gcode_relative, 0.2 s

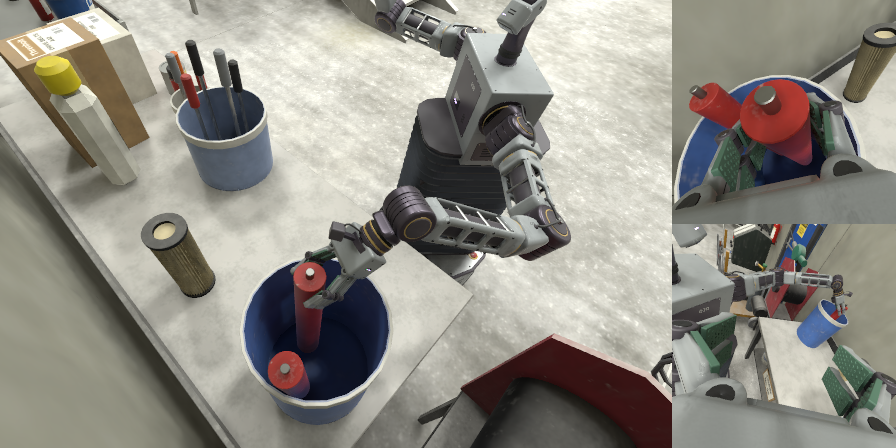R 380 -91 617, -20 88 -42, 93 31 21, 112. L 615 761 424, 73 30 -61, 39 -92 1, 60. Camera 594 1046 1043, -4 -57 -82, -100 1 4

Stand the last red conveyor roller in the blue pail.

T2 G91 G1 X0.6 Y-0.3 Z-24.6 A0.0 B0.0 C0.0 S49.7
